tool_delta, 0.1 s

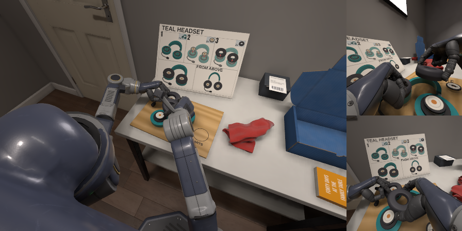R -2 478 429, -43 75 51, 71 -8 70, 64, tips 15 9 126, 23 88 127, 7 88 125, -10 43 56, -22 42 50. L -27 515 508, 68 64 -36, -73 53 -43, 0, tips 21 -44 80, 17 -50 125, 6 -44 74, -10 -40 66, -22 -38 60. Base. Camera 1341, 0 78 63, 100 0 0

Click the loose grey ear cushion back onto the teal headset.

R511478522514497493485t503539492i500481499m499481497r500499500l501499500 L497502504499500499500t501500500i499498500m500500500r500500500l500500500 B500500500
